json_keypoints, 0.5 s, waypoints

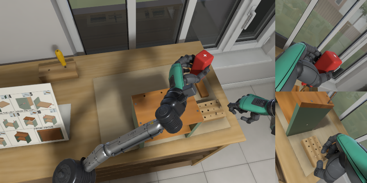R 572 -198 187, -1 0 -100, 60 80 -1, 10, tips 17 29 106, 18 65 108, 7 43 74, -10 41 66, -21 39 59. L 636 11 400, 58 -79 -21, -81 -58 -9, 35, tips 24 -21 125, 21 -72 126, 4 -70 126, -13 -67 122, -27 -64 109. Base. Camera 245 174 880, 50 4 -87, 10 -100 1
{"right": {"points": [573.1, -197.8, 306.8, 563.0, -209.4, 186.9, 580.8, -185.7, 186.7], "thumb": [17.2, 29.3, 106.3], "index": [17.8, 64.8, 108.0], "middle": [6.6, 43.1, 74.2], "ring": [-9.7, 40.6, 65.6], "little": [-21.3, 38.5, 59.1]}, "left": {"points": [565.7, 105.3, 425.3, 613.2, -4.9, 397.9, 658.0, 27.1, 402.8], "thumb": [23.6, -20.8, 124.5], "index": [21.0, -72.2, 125.9], "middle": [3.6, -70.0, 125.6], "ring": [-12.6, -67.2, 121.7], "little": [-27.0, -63.8, 109.2]}, "base": [0.0, 0.0, 0.000]}

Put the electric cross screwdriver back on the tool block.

{"right": {"points": [572.1, -197.5, 307.5, 561.9, -209.3, 187.6, 579.8, -185.6, 187.4], "thumb": [17.2, 28.8, 106.4], "index": [18.0, 64.4, 107.9], "middle": [6.6, 43.1, 74.4], "ring": [-9.8, 40.2, 64.9], "little": [-21.1, 38.5, 59.2]}, "left": {"points": [564.6, 106.0, 446.1, 616.6, -0.8, 419.2, 650.4, 22.8, 422.7], "thumb": [20.1, -40.3, 120.1], "index": [20.3, -60.1, 123.7], "middle": [4.4, -63.5, 123.5], "ring": [-12.6, -63.8, 120.7], "little": [-26.9, -63.8, 109.2]}, "base": [0.0, 0.1, 0.001]}
